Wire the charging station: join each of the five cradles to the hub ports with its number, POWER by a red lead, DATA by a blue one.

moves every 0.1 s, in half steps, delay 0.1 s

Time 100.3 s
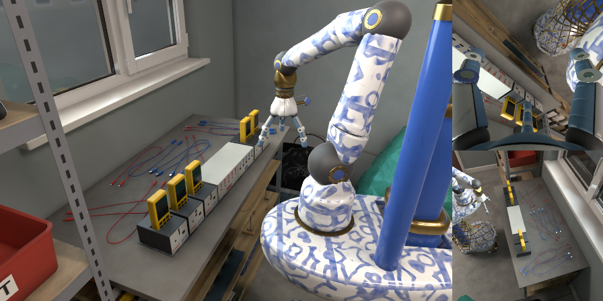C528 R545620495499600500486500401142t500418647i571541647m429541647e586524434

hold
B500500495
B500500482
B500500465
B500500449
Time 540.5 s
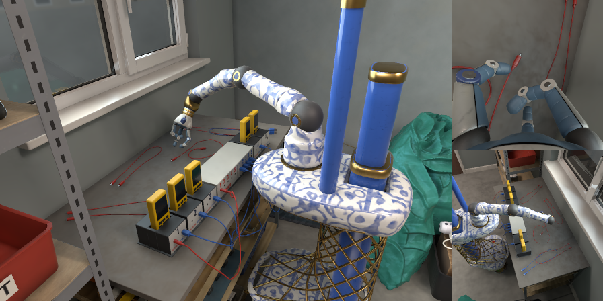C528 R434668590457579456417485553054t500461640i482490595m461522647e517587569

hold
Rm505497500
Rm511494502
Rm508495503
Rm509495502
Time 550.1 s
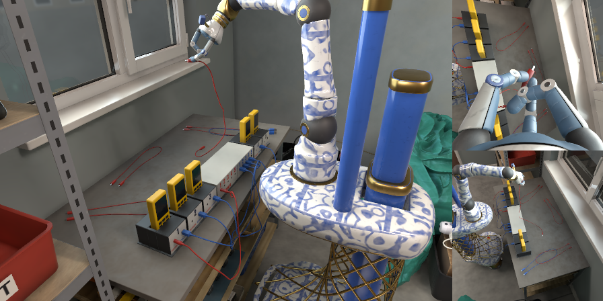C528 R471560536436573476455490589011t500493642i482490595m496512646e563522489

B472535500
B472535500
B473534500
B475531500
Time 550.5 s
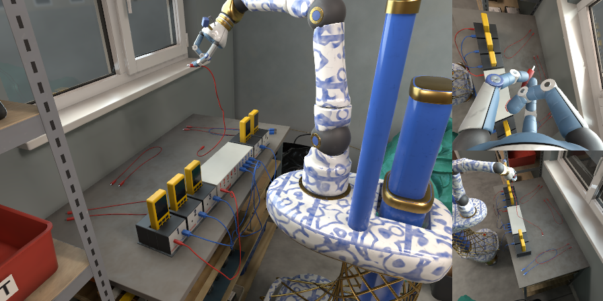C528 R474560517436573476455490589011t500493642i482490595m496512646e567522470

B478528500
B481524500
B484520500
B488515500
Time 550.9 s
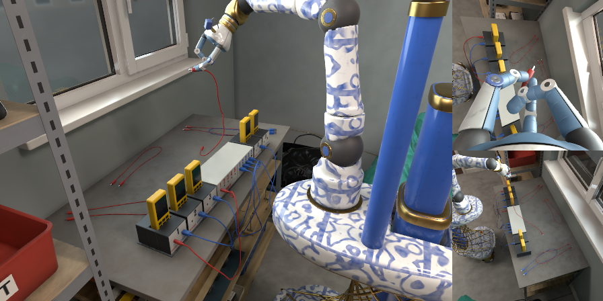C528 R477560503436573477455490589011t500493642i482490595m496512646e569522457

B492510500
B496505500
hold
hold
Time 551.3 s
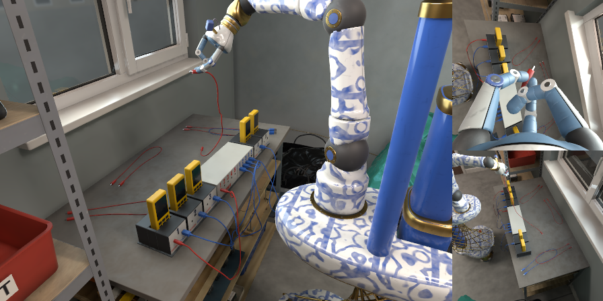C528 R478560500436573476455490589011t500493642i482490595m496512646e570522453

hold
hold
hold
R508476506498504501500
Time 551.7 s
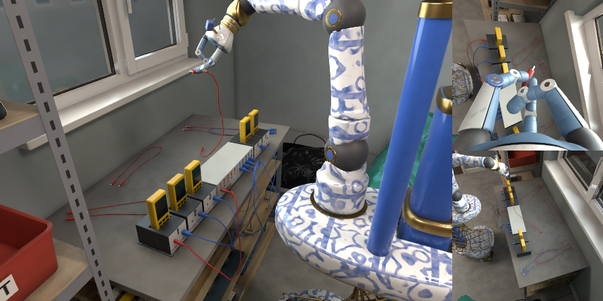C528 R478560500436573476455490589011t500493642i482490595m496512646e570522453

R519448513497508500500
R530422522496512501500
R537406531491516502500
R550398536489520502500
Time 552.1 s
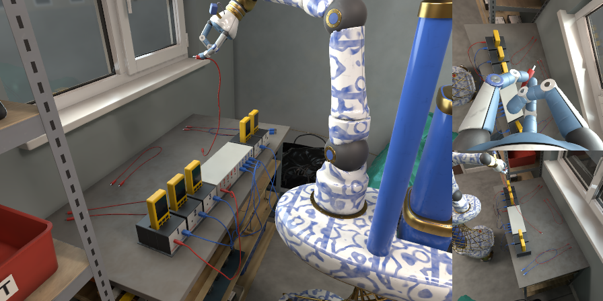C528 R484544504434572480463493593011t500493642i482490595m496512646e571522454

R562410542486524502500
R575468541481524503500
R579534537480524501500
R570582527480520499500
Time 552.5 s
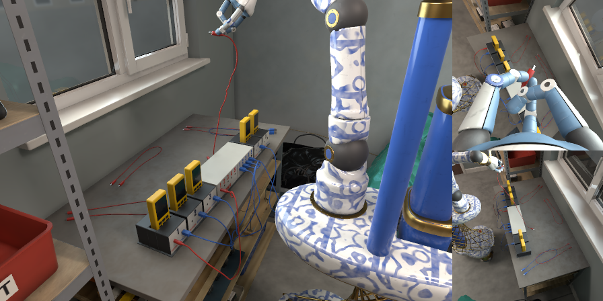C528 R499537513429569483481504598011t500493642i482490595m496512646e574521454

R555608518485514497500
R544618512486510496500
R541620507486508496500
R538620507489508496500
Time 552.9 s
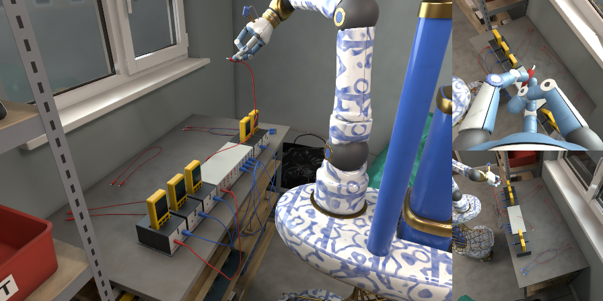C528 R509562515428567481490516598011t500493642i482490595m496512646e576521449

R533622508489508496500
R531622505488508495500
R528624505488508495500
R524624503488508495500
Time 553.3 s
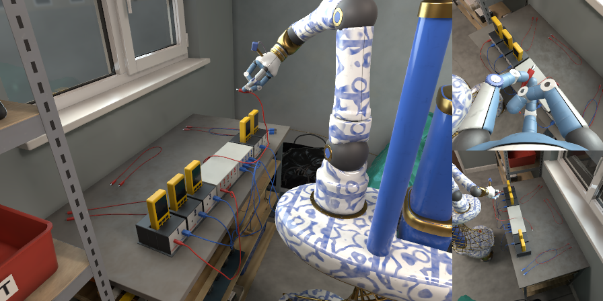C528 R516589517428566479496525597011t500493642i482490595m496512646e576521454

R518624503488508495500
R515624503487508490500
R513624500484510487500e497522571
R509624498483510486500
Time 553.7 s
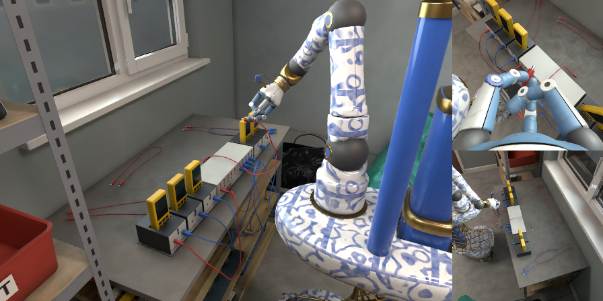C528 R520616517430567476503536593011t500493642i482490595m496512646e575525469

R507624496483510486500
R503626495485512489500
R499626490486514493500
R490622477485516497500
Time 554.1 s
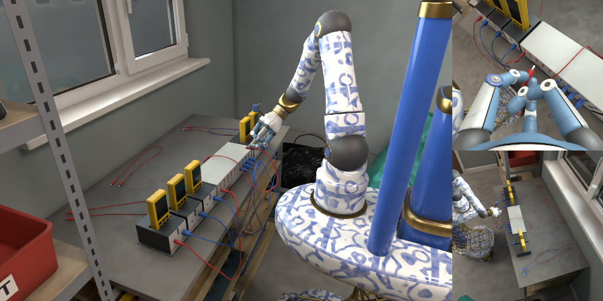C528 R521644516433569473514547587011t500493642i482490595m496512646e573535487

R478614466484520503500
R468598451482524507500
R462578443482524507500
R463554448485520505500
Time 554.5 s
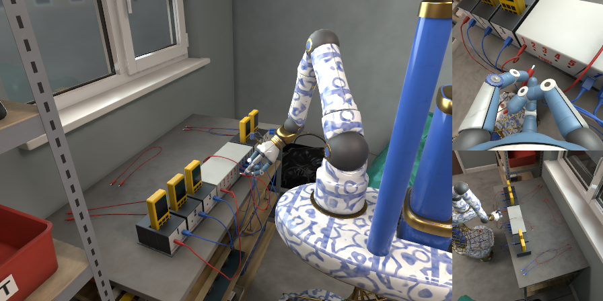C528 R514666506426562475524560577010t500493642i482490595m497511645e573549504

R468534459488516505500
R472518482
R474510504498504501500
R477504510
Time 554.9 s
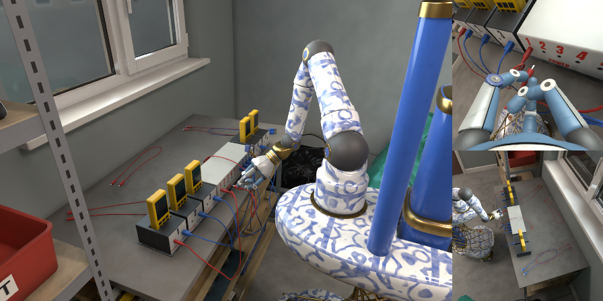C528 R507672501423559477528564571010t500493642i482490595m497511645e571556508

R484500509
hold
R497498503
hold
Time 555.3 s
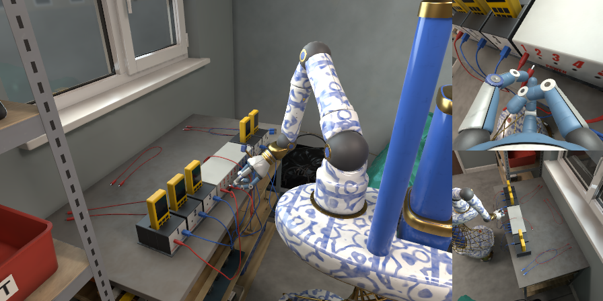C528 R505672503423559478529564571010t500493642i482490595m497511645e570556508

R500500500
R500496497
R498482491504498499500
R488462484509496495500
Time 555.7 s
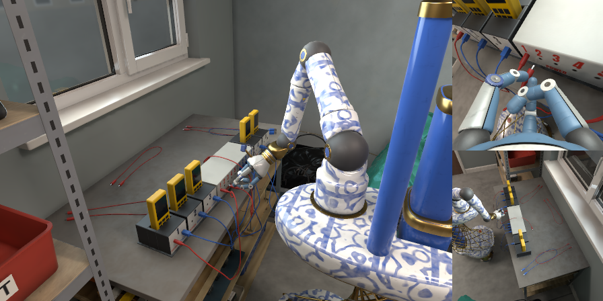C528 R505670502423560478529563572010t500493642i482490595m497511645e570554507

R475442474512494492500
R464428468516492491500
R449426465521492490500
R436434463522492489500
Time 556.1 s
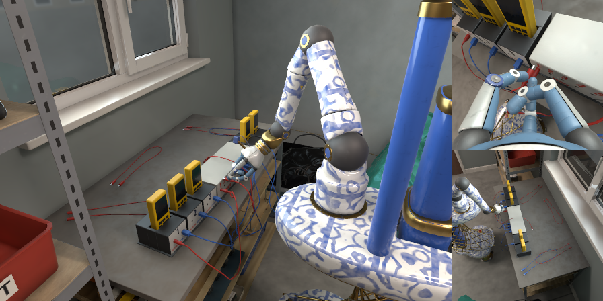C528 R497656496428567482529552581010t500493642i482490595m498511645e565538490

R437454467521494490500
R447470475518496493500
R457482481515498495500
R470490486510500497500
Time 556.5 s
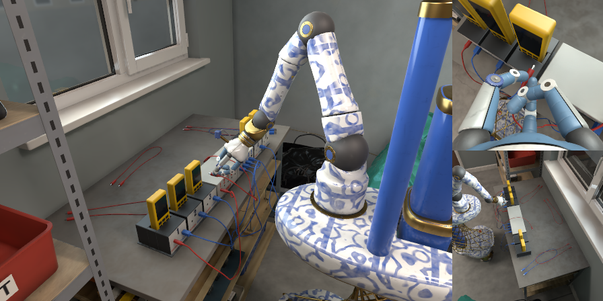C528 R485649490433574490529538588010t500493642i482490595m498511645e560531478

R485496492506500498500
hold
R500500500
hold
hold
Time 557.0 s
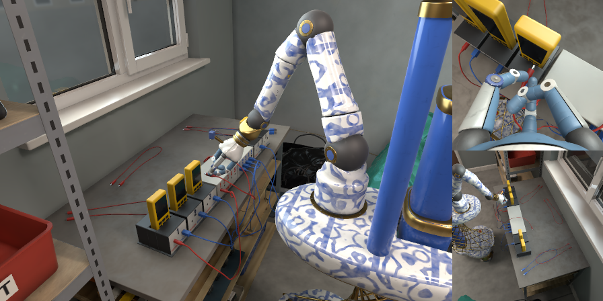C528 R483649489434575492529536589010t500493642i482490595m498511645e559531476

B501494500
B503484500
B505472500
B507462500
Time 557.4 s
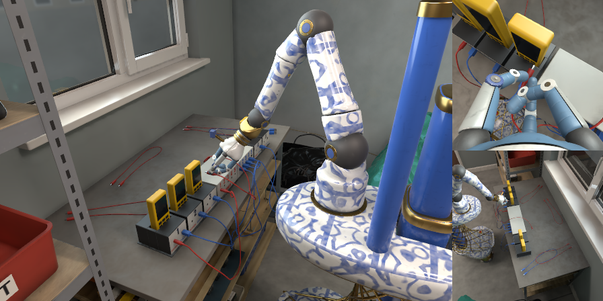C528 R485649495434575492529536589010t500493642i482490595m498511645e561531483

B508454500
B509448500
B510444501
B510443501
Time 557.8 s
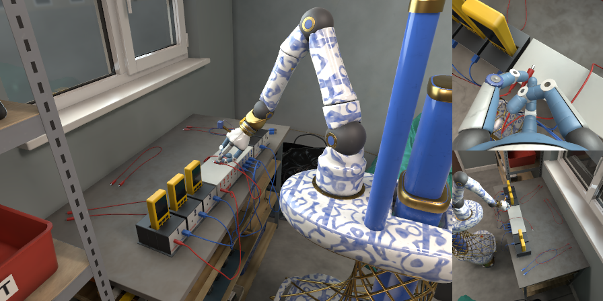C528 R492649516434575492529536589010t500493642i482490595m498511645e568531504

B510444500
B510447500
B509453500
B507461500
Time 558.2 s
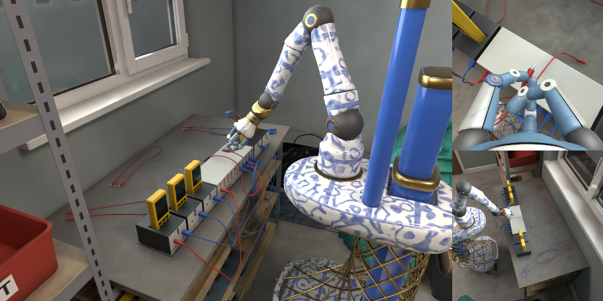C528 R499649539434575491529536589010t500493642i482490595m498511645e575531526

B505470500
B503481500
hold
hold
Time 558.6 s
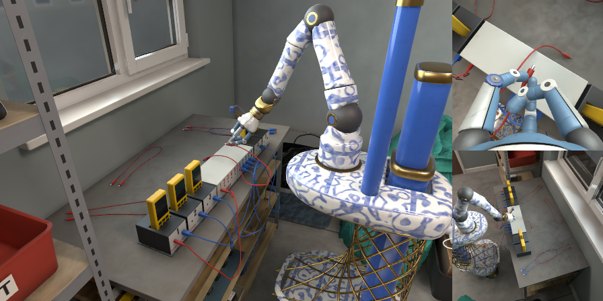C528 R502649548434575491529536589010t500493642i482490595m498511645e577531535

hold
hold
hold
hold
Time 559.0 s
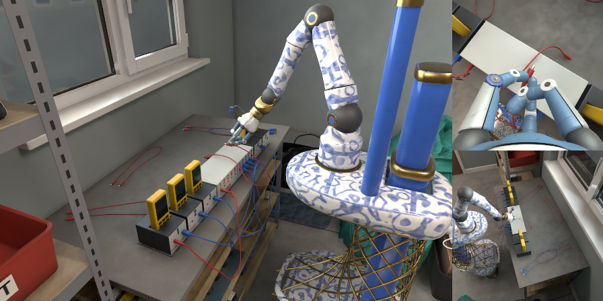C528 R501649547434575492529536589010t500493642i482490595m498511645e577531535

hold
R479500484510502497500
R459502467520504493500
R463504463521506490500
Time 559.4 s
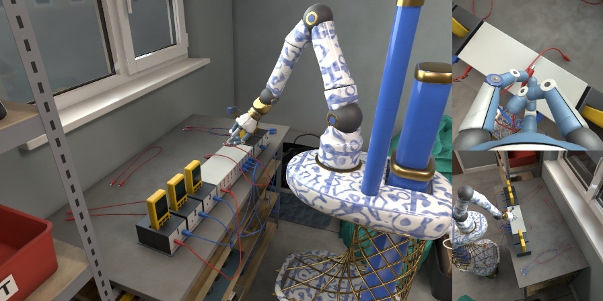C528 R497649544436577498531528591010t500493642i482490595m498511645e573530531

R477504470515506493500
R483502475513504494500
R483504475513504494500
R482504473513504494500
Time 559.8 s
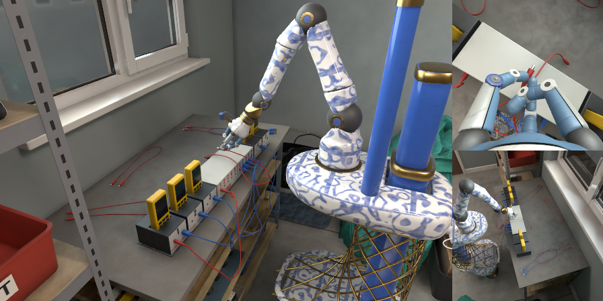C528 R492650538440580508535517592010t500493642i482490595m498511645e566529520

R482504473515506495500
R483504475515506495500
R483504475513504494500
R482506470515504493500
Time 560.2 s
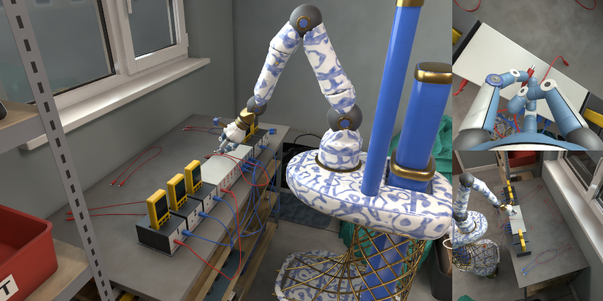C528 R489651533443581518539507592010t500493642i482490595m498511645e559529505

R483506467516506494500
R483504465517508496500
R484504466519508494500
R483508465518506493500
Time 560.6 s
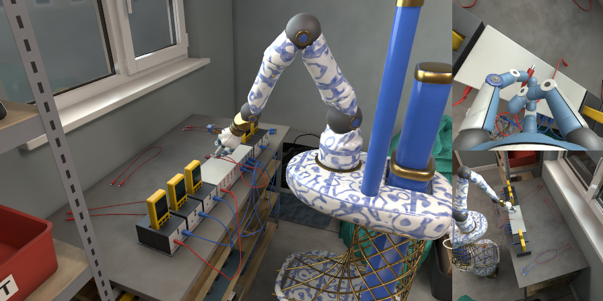C528 R485652527449580530543494590010t500493642i482490595m498511645e553535479

R483510462518506493500
R489508472513506497500
R495502485507502499500
hold
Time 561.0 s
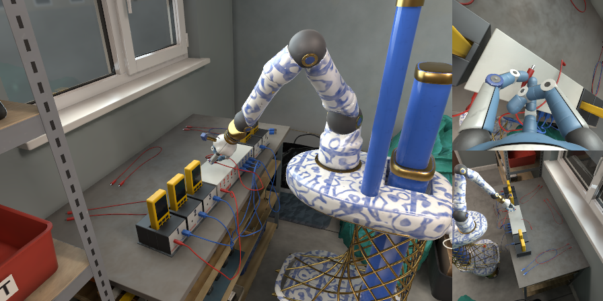C528 R483654521452579539546485588010t500493642i482490595m498511645e552542463

hold
R500516500
R501528502
R501526502e481524484
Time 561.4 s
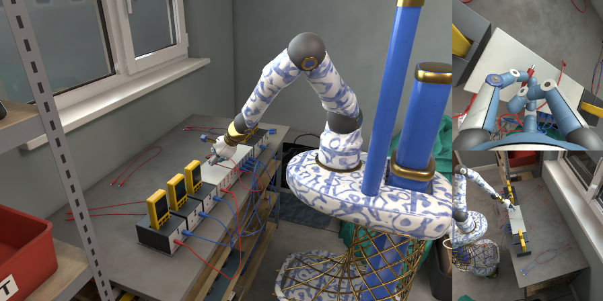C528 R483657521452579539546485588010t500493642i482490595m498511645e550544462

R502518499e488518486
Re493510492
hold
R501500502
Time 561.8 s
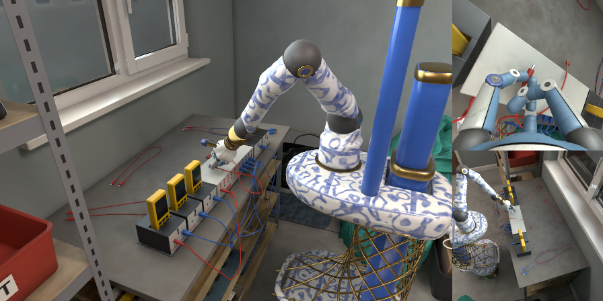C528 R483659521452579539546485588010t500493642i482490595m498511645e548547460

hold
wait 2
R500500500
R500504500
R500506500
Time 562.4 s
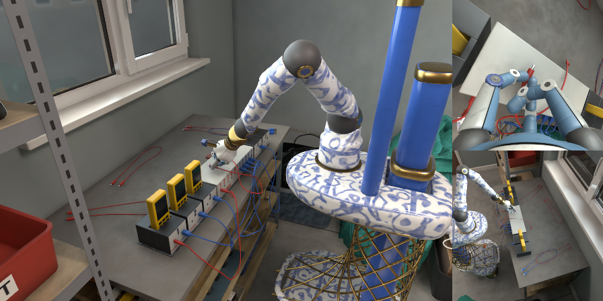C528 R483659521452579539546485588010t500493642i482490595m498511645e548547460

R500506500e496510493
R500506500e497512490
R500506500e497510490
R500506500e495510491
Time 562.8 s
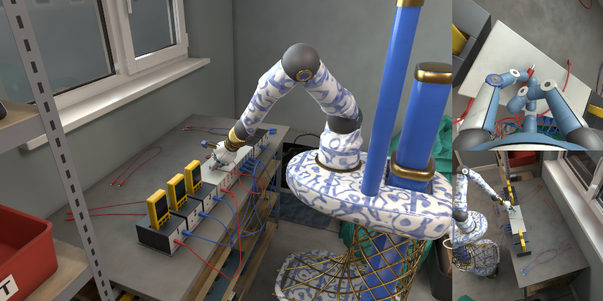C528 R483661521452579539546485588010t500493642i482490595m498511645e547549458

R500506500e496510493
R500506500e496510493
R500506500e496510493
R500506500e495510491
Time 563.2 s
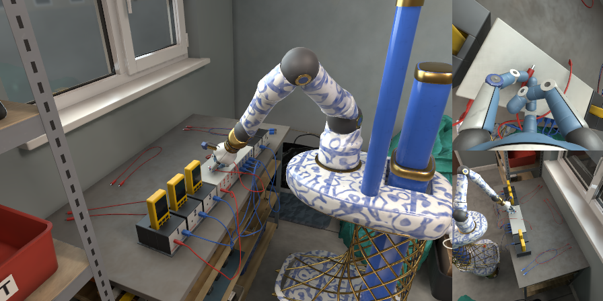C528 R483662521452579539546485588010t500493642i482490595m498511645e546551456

R500500500
hold
hold
hold
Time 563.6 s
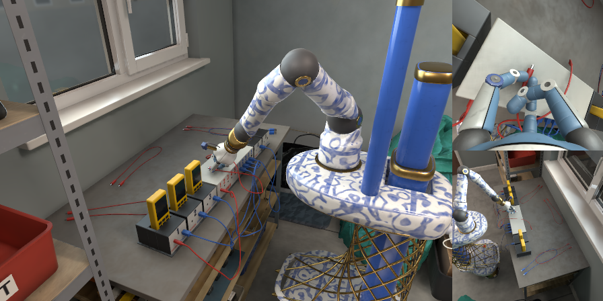C528 R483662521452579539546485588010t500493642i482490595m499511644e546551456

hold
hold
hold
Rt500499500m504484494
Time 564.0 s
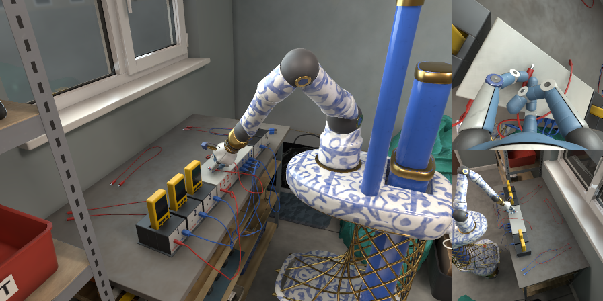C528 R483662521452579539546485588010t500493642i482490595m499511644e546551456

Rt500488498m492505499
Rt500487501m490502500
R500500500t500487500m488499500
Rt500487499m485501502
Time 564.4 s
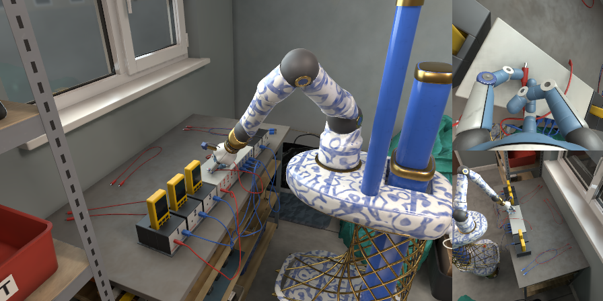C528 R483662521452579539546485588021t500479643i482490595m491511643e546551456

Rt500486499m488501503
Rt500486500m483505506
Rt500491500m483504506
Rt500496500m481504506
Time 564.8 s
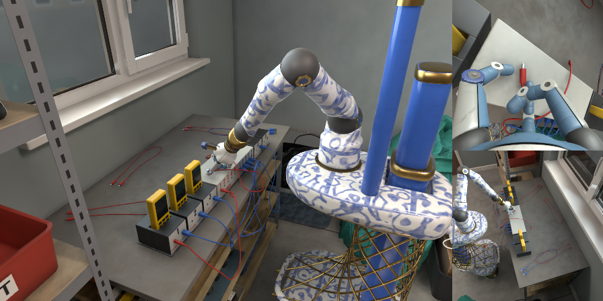C528 R483662521452579539546485588033t500463642i482490595m487511643e547551456

Rt500499500m480504505
Rm479504505
hold
hold
R501500502m481502505
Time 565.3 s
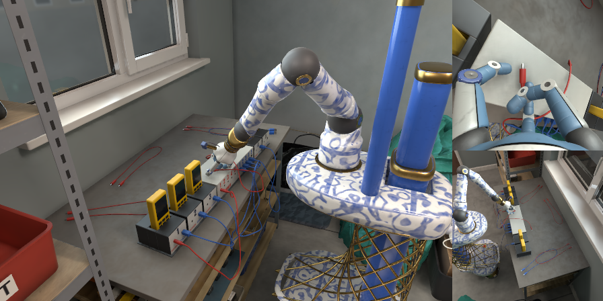C528 R483661521452579539546485588036t500462642i482490595m485511644e547551456

R501494502m482502505
R501488502m485501505
R501484502m491501504
R501488502m498502503
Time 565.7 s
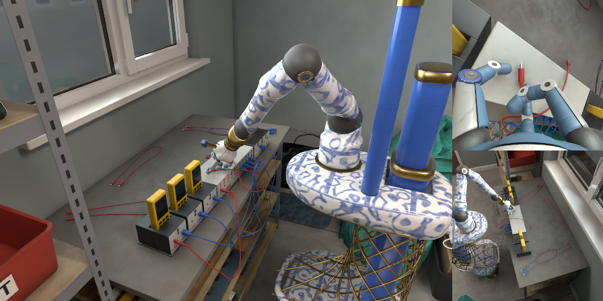C528 R483659521452579539546485588042t500462642i482490595m474512648e549548458

Rm509502501
Rt500501499m510500498
Rt500502499m507498497
Rm502497498
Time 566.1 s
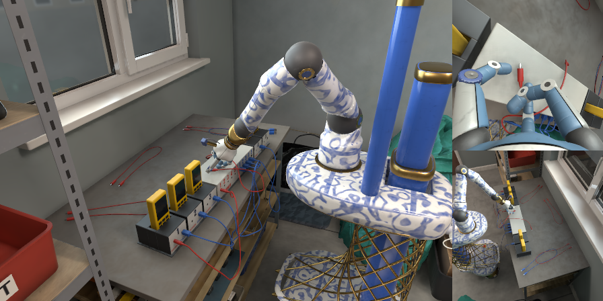C528 R483658521452579539546485588037t500463641i482490595m482513647e549547458

Rt500502499m505495499
Rt500501500m510493499
Rm510493498
Rm510494497
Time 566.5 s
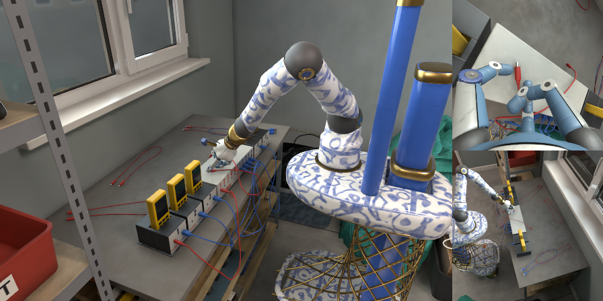C528 R483658521452579539546485588030t500465641i482490595m490506646e549547458

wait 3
Rm501499500
hold
hold
R498498501500492500500e500504497
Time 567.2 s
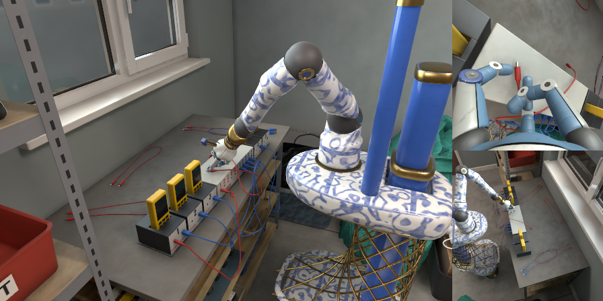C528 R483658521452579539546485588025t500465641i482490595m496502644e549547458

R498498501500482500500e497506497
R500498503499472498500e493504504
R500496506499466498500
R498496507498462501500
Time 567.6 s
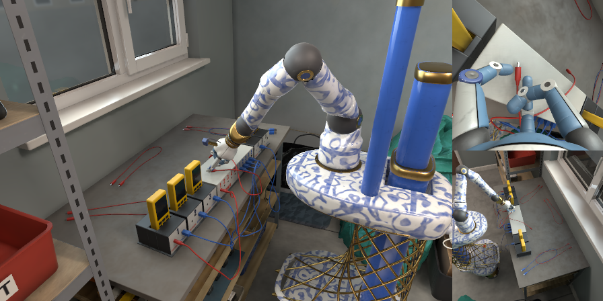C528 R483658521447579530531485594024t500465641i482490595m496502644e548548458

R497496505498462501500
R500498506500468500500
R498500504500472500500
R497508503500480500500
